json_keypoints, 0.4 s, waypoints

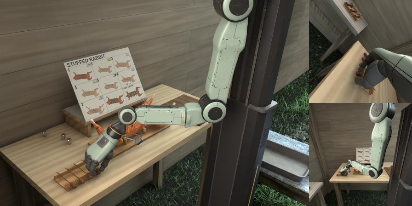R 498 -248 31, 3 -26 -97, 99 10 0, 10, tips 20 36 148, 21 77 150, 8 52 89, -14 48 80. Base. Camera 1033 629 839, -62 -65 -44, -74 67 4
{"arm": {"points": [494.0, -216.9, 147.0, 482.9, -249.4, 31.1, 512.5, -246.4, 31.2], "thumb": [19.6, 35.5, 148.3], "index": [20.9, 76.6, 149.8], "middle": [7.7, 52.2, 89.5], "ring": [-13.7, 48.3, 79.5]}, "base": [0.0, 0.0, 0.000]}

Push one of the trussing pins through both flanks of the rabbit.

{"arm": {"points": [493.9, -217.0, 145.4, 483.1, -249.6, 29.5, 512.4, -246.6, 29.7], "thumb": [19.5, 36.2, 148.0], "index": [20.7, 77.0, 149.8], "middle": [7.9, 52.1, 89.1], "ring": [-13.7, 48.3, 78.6]}, "base": [0.8, 0.0, 0.001]}
